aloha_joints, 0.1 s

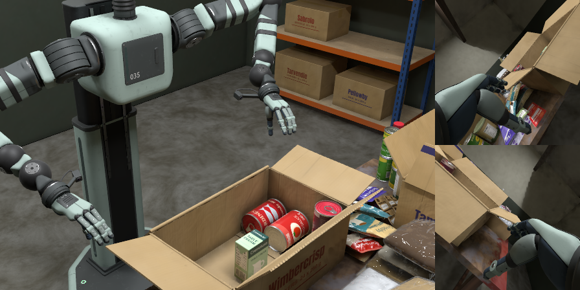R joints 127 115 34 119 9 10 -102, 445 -396 152, 49 17 -86, 87 -1 49, 81, tips 13 -10 103, 18 89 104, 3 90 105, -11 90 102. L joints 135 67 6 135 -21 28 -90, 460 212 194, 41 -23 -88, -82 33 -47, 81, tips 12 10 103, 18 -89 104, 3 -89 105, -11 -90 102. Torso joints 704. Camera 1273 -862 879, -62 63 -48, 71 70 0
[2.351, 1.163, 0.109, 2.349, -0.366, 0.495, -1.569, 1.00, 0.012, 0.010, 0.103, 0.018, -0.089, 0.104, 0.003, -0.089, 0.105, -0.011, -0.090, 0.102, 2.213, 2.009, 0.588, 2.085, 0.150, 0.172, -1.780, 1.00, 0.013, -0.010, 0.103, 0.018, 0.089, 0.104, 0.003, 0.090, 0.105, -0.011, 0.090, 0.102, 0.704]

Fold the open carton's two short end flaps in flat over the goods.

[1.989, 1.060, 0.181, 2.222, -0.691, 0.462, -1.759, 1.00, 0.012, 0.010, 0.103, 0.018, -0.089, 0.104, 0.004, -0.090, 0.105, -0.011, -0.090, 0.103, 2.310, 1.953, 0.374, 2.043, 0.003, 0.234, -1.917, 1.00, 0.013, -0.010, 0.103, 0.018, 0.089, 0.104, 0.003, 0.090, 0.105, -0.011, 0.090, 0.102, 0.705]
